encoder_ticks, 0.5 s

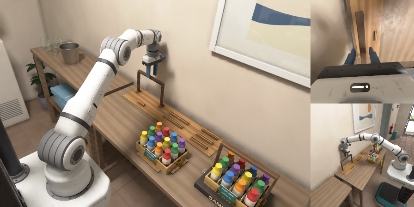R joints -24 53 50 0 76 -67, 715 285 178, 1 0 -100, -100 -1 -1, 40. Torso joints 512. Base. Camera -86 -542 793, 58 57 -58, 73 -69 6
1781,2656,2621,2047,2909,1283,40,512,0,0,2048

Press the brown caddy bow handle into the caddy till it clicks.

1774,2670,2638,2047,2878,1289,40,512,0,0,2048
